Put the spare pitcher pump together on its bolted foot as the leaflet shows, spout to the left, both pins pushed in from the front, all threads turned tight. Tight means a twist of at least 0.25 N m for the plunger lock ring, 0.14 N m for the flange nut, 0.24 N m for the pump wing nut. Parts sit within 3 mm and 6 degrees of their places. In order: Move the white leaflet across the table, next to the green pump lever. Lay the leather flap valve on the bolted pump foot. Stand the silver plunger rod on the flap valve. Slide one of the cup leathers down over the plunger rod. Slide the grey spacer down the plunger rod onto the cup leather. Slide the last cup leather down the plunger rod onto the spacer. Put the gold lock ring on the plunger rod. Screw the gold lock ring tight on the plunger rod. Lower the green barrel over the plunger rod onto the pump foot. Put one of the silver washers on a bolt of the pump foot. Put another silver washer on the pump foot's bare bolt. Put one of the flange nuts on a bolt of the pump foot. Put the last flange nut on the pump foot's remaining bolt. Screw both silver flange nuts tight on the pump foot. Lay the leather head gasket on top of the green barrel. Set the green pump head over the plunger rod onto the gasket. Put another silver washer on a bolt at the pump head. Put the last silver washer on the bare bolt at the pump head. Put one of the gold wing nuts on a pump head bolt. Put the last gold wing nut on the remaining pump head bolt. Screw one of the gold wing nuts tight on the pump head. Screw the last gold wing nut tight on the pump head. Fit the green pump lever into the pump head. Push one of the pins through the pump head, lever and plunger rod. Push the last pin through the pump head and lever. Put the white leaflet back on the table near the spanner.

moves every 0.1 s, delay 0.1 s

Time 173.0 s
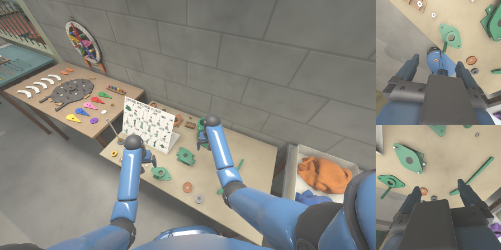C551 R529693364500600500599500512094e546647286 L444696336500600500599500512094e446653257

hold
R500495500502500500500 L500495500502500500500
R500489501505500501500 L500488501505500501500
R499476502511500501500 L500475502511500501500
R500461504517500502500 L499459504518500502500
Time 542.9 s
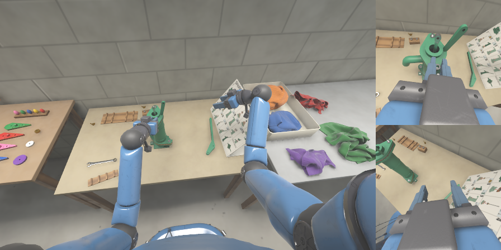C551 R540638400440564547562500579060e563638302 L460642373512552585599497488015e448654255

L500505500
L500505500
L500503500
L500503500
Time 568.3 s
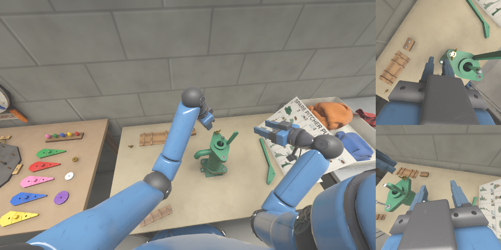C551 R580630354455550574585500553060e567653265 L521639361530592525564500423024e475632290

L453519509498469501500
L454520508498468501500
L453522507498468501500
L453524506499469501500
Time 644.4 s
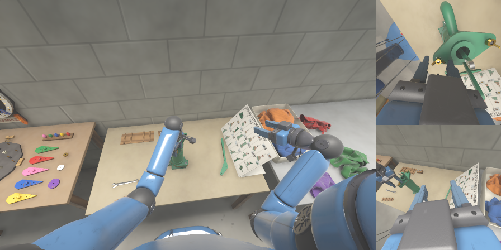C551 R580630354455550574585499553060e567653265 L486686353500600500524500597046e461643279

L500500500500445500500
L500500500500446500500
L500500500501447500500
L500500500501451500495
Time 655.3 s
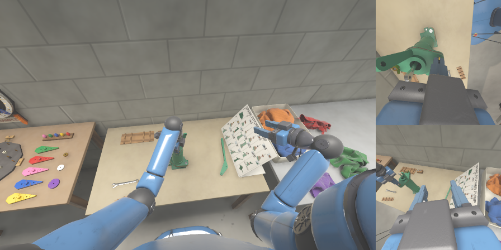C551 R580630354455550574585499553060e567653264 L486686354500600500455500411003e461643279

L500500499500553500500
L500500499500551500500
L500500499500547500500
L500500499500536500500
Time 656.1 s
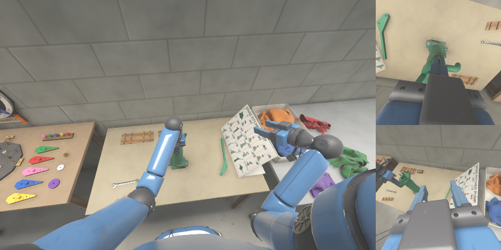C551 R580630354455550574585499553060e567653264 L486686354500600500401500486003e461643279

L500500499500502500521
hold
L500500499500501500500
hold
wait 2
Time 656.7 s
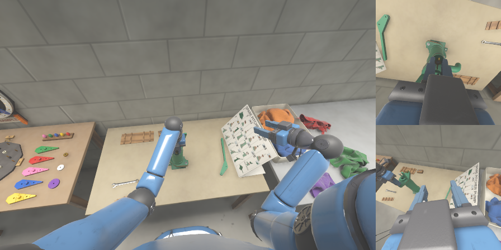C551 R580630354455550574585499553060e567653265 L486687353500600500401500487024e461644279

hold
hold
L500492500
L499486500500499499500
L494484501501495496500
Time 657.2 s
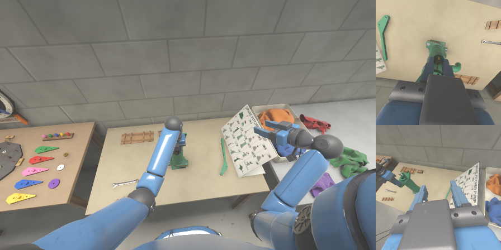C551 R580630354455550574585499553060e567653265 L486684353500600500401500487024e461643279

L487486501502489493500
L479488498502481489500
L472490495501475485500
L469489493500473483500
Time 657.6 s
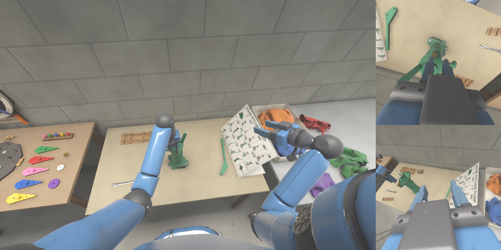C551 R580630354455550574585500553060e567653265 L479678353513599504407514466024e453646275

L468487493499473483500
L468484493498474484500
L468482493498474484500
L468480493498473484500
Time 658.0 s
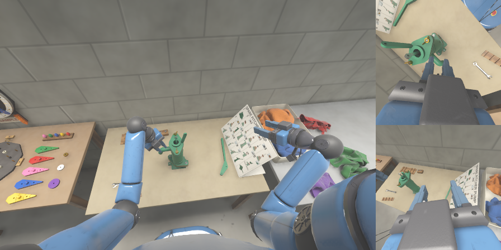C551 R580630354455550574585499553060e568653265 L465672350535593513435534432024e445650268

L467478493498473483500
L466477491498474483500
L465476490497474484500
L464476491497473484500
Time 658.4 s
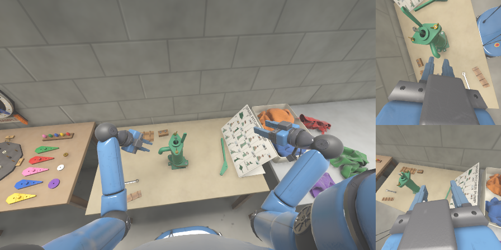C551 R580630354454550574585500553060e567653265 L451663347548583527473543414024e440651262

L464476491497473483500
L464476490498474483500
L463477490498474484500
L462477490497473484500
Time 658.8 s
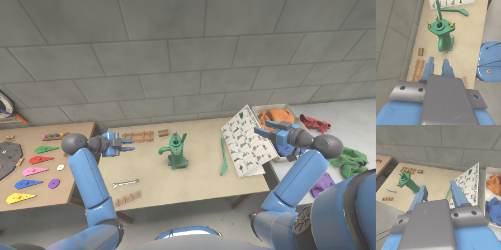C551 R580630354455550574585499553060e567653265 L435652342554571545522541411024e436653256

L462477490497473484500
L461478490498473484500
L461479490498473484500
L462480490498474484500
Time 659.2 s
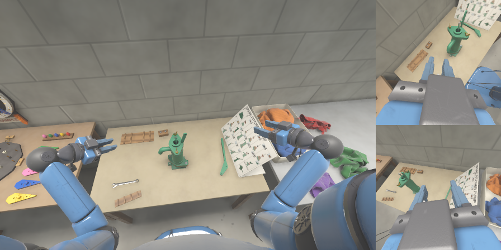C551 R580630354455550574585499553060e567653265 L415641337545559567569524432024e433653250

L463481490499475485500
L469483491500479487500
L476487492500484490500
L483491495500489493500
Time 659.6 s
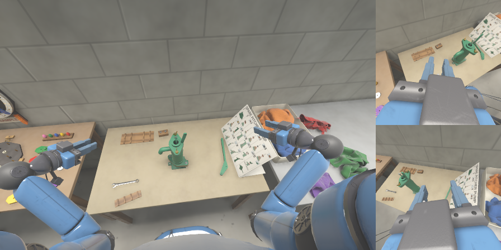C551 R580630354455550574585499553060e567653265 L402634333533552579590507458024e431653249

L490495497500493496500
L495497498500496498500
hold
L500500500
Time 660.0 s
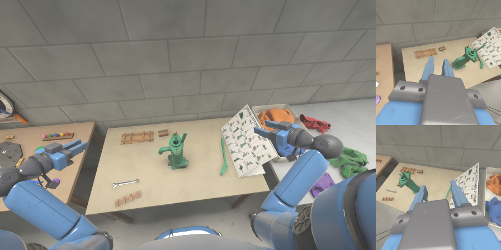C551 R580630354455550574585499553060e567653265 L396631331527550582595500469024e430653248

hold
hold
R500502500 L500502500
R500507500e500507500 L500507500e500507500
R500512500e501513501 L500512500e499513501
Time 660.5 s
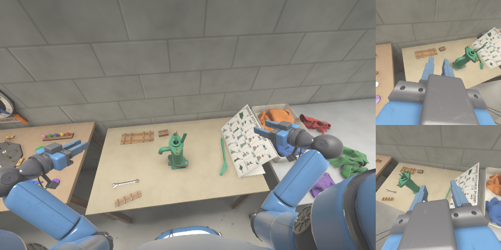C551 R580631354455550574585499553060e567654264 L396631331527550582595500469024e431654248

R500516500e501518501 L500515500e499518501
R500519500e500520500 L500519500e500519500
R500523500e498521498 L500524500e502521499
R500526500e497521497 L500526500e503521498
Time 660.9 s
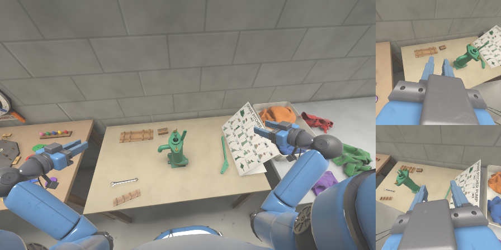C551 R580631354455550574585499553060e567653264 L396631331527550582595500469024e430653248

R500523499e498521498 L500522500e501520499
R500519499e500520500 L500519499e500520500
R500519500e500520501 L500519499e500520500
R500520500e500520500 L500521500e500520500
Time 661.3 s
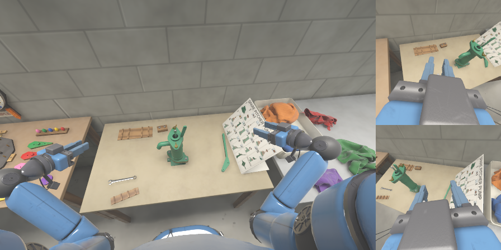C551 R580632354455550574585499553060e567655264 L396633331527550583595500469024e431655247

R500519500e500520500 L500520500e500520500
R500520500e500520500 L500519500e500520500
R500519500e500520501 L500519500e499520501
R500520500e500520500 L500520500e500520500
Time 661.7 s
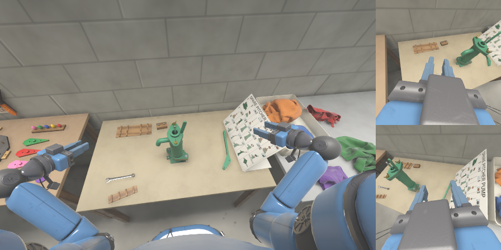C551 R580632354455550574585500553060e567655264 L396633331527550582595500469024e431655247

R500519500e500520500 L500519500e500520500
R500519500e500520500 L500519500e500520500
R500518500e501520501 L500519500e499520500
R500519500e501520501 L500519500e499520500
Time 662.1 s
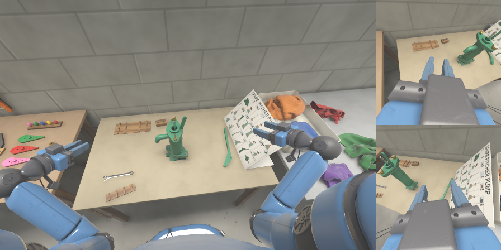C551 R580632354455550574585499553060e567653264 L396633331527550582595500469024e431654247

R500521500e499520499 L500520500e500520500
R500521500e499520499 L500520500e501520499
R500519499e500520500 L500519499e500520500
R500518499e501520501 L500519499e499520500
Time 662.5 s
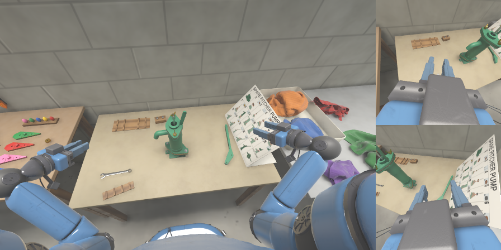C551 R580632354455550574585499553060e566653264 L396633331527550582595500469024e431654247

R500519500e501520501 L500519500e499520500
R500520500e500520500 L500519500e500520500
R500519500e500520500 L500519500e499520500
R500516500e502519502 L500516500e498520502
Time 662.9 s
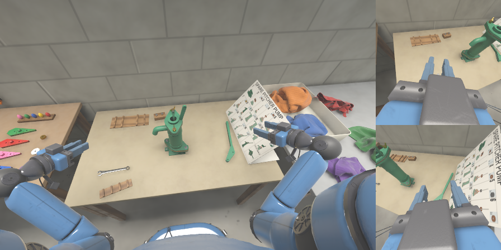C551 R580632354455550574585499553060e567655264 L396632331527550582595500469024e431655247

R500511500e503516503 L500511500e497516502
R500506500e502510502 L500507500e498510501
hold
hold
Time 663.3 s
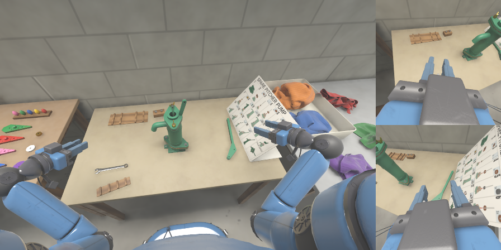C551 R580630354455550574585500553060e568653265 L396631331527550582595500469024e430653248

R500507504497500500500
R500515511492501500500
R500525520486502499500
R499536528480504498500
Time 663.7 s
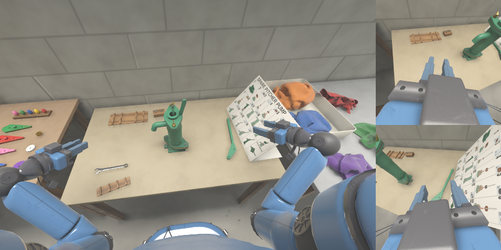C551 R580633356455554571585502552060e568653267 L396631331527550582595500469024e430653248

R497542533477505498500
R495543534476506497490 L500500500
R493544533475508495500
R492545531474509493478
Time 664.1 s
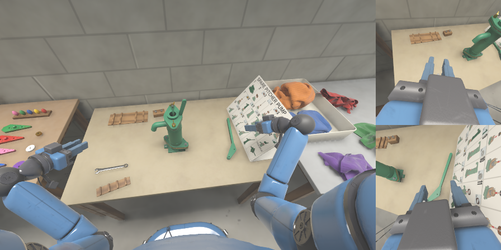C551 R578653372463579549590517541060e570647284 L396631331527550582595500469024e430653248

R490543526475509492500
R490540522476510491473
R490534519477510490500
R490526516479510489500
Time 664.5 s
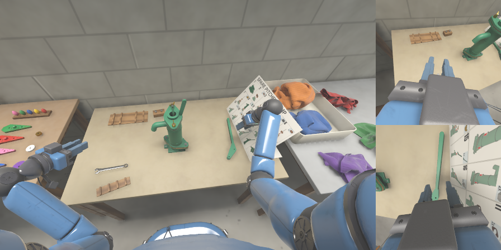C551 R574672383478596519596518521033e566638301 L396631331527550582595500469024e430653248

R490519511481511489500
R491515506484510489500
R492513500487507491500
R494512495489505494500
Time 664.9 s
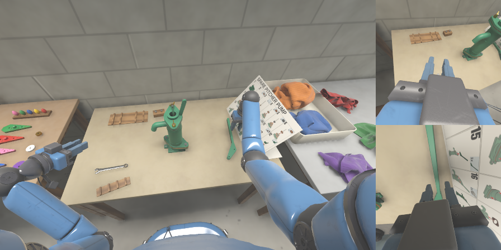C551 R570680387494600496600506504033e563630311 L396631331527550582595500469024e430653248

R496510493492503496500
R498508494496501498500
R500505496498500500500
hold
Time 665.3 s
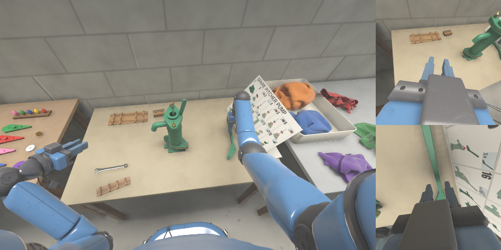C551 R568685385500599483600500499033e560626316 L396631331527550582595500469024e430653248

R500499500
hold
hold
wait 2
R500507500
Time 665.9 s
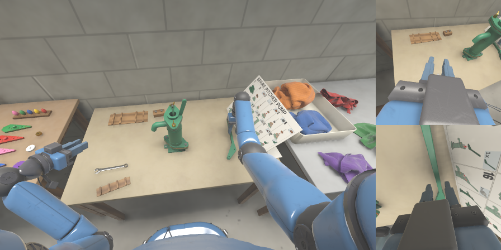C551 R568685385500598482600500499033e560626316 L396631331527550582595500469024e430653248

R500514499
R500518499
R500518499501500500500
R499515499
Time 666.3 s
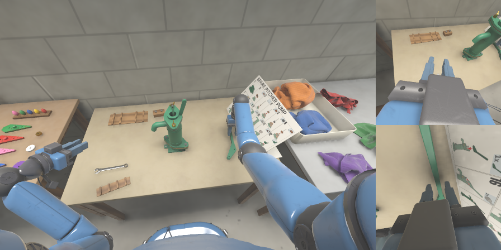C551 R568692385500598482600500499033e560626316 L396631331527550582595500469024e430653248

R500511499
R500505499
hold
R500500500
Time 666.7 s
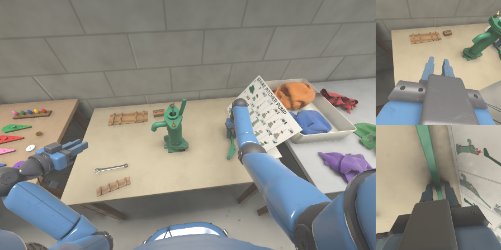C551 R568696384500599483600500499033e560626315 L396631331527550582595500469024e430653248

hold
R500500500500500500467
hold
R500499500
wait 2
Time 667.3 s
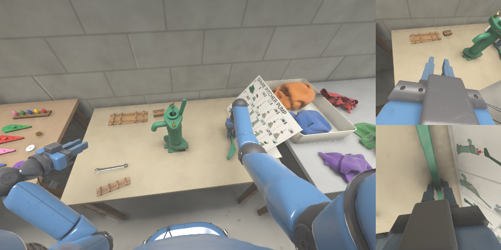C551 R568696384500599483600500499013e560626315 L396631331527550582595500469024e430653248

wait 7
R499500500
hold
hold
R499496500
R500492500
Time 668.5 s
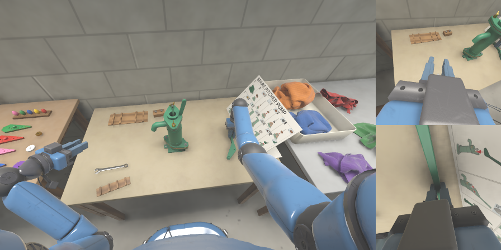C551 R568695384500599483600500499013e560627315 L396631331527550582595500469024e430653248

R500482501
R499474501501500500500
R495464507505500499500
R490458515511500498500
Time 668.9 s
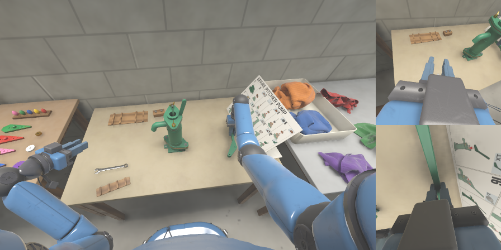C551 R567688385500599485600500499013e560627314 L396631331527550582595500469024e430653247

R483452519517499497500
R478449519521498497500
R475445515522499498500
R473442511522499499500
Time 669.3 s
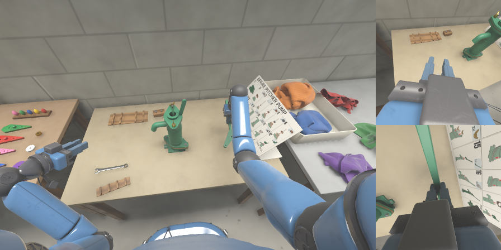C551 R559666393504599513600496500013e556632310 L396631331527550582595500469024e430653247

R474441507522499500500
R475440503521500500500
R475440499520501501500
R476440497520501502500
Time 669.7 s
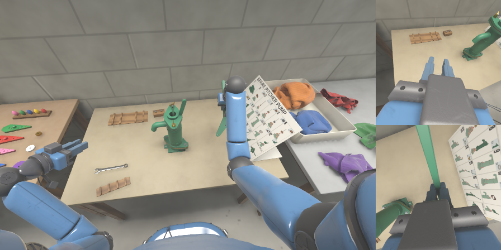C551 R548640395504590544600496499013e550635306 L396631331527550582595500469024e430653248

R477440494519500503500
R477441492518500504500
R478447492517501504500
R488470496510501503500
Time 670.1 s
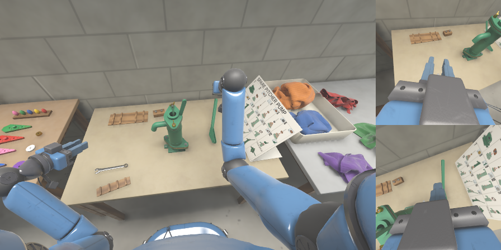C551 R536611392500571571600503497000e544635306 L396631331527550582595500469024e430653248

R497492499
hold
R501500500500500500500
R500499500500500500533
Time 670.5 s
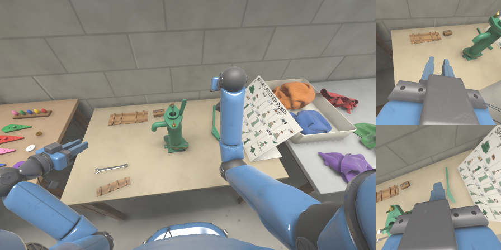C551 R535609392500569572600504497000e543635306 L396631331527550582595500469024e430653248

hold
hold
hold
hold
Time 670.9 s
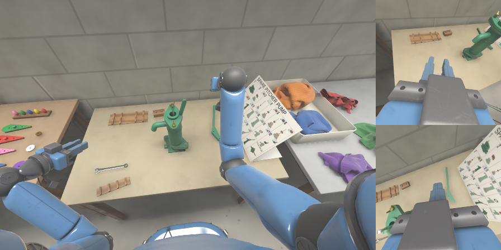C551 R535609392500569572600504497014e543635306 L396631331527550582595500469024e430653248

hold
hold
hold
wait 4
L500491500
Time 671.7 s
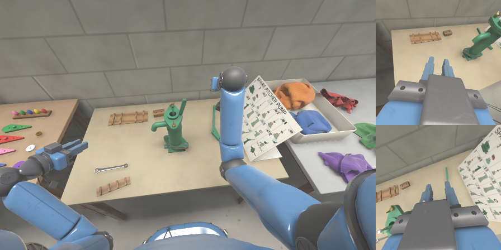C551 R535609392500569572600504497033e543635306 L396631331527550582595500469024e430653248

L500483500
L500483500
L500486500
L500492499
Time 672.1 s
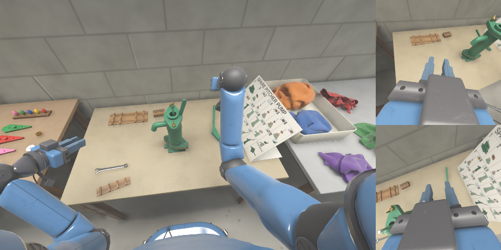C551 R535609392500569572600504497033e543635306 L396625331527550582595500469024e427652250

L500497499
hold
hold
B500500499
B500500492
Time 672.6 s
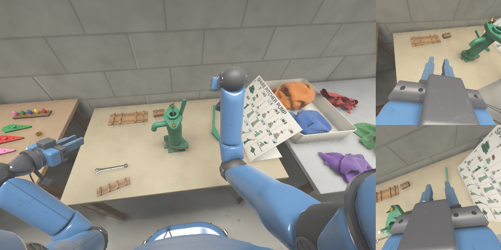C551 R535609392500569572600504497033e543635306 L396623331527550582595500469024e426652251

B500500480
B500500466
B500500453
B500500443
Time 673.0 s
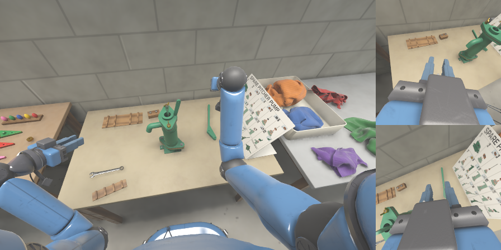C551 R535609392500569572600504497033e545635305 L396623331527550582595500469024e427652253

B500500435
B500500431
B500500429
B500500431
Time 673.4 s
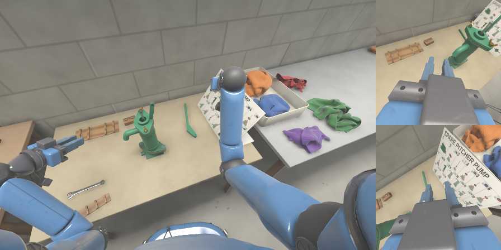C551 R535609392500569572600504497033e546635305 L396623331527550582595500469024e427652253

B500500436
B500500444
B500500454
B500500466
